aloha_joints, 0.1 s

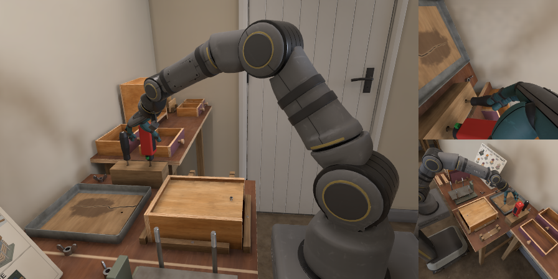R joints 33 30 2 82 -13 24 -25, 549 -327 199, -5 -45 -89, 99 -11 0, 77, tips 13 -6 104, 18 84 105, 4 84 105. Torso joints 529. Base. Camera 228 387 479, 15 -92 -36, -99 -15 -4
[0.583, 0.527, 0.041, 1.432, -0.221, 0.416, -0.434, 0.96, 0.013, -0.006, 0.104, 0.018, 0.084, 0.105, 0.004, 0.084, 0.105, 0.529, 0.000, 0.000, 0.000]

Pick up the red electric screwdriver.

[0.631, 0.535, 0.099, 1.231, -0.163, 0.620, -0.506, 0.96, 0.013, -0.006, 0.104, 0.017, 0.084, 0.105, 0.004, 0.085, 0.105, 0.529, 0.000, 0.000, 0.000]
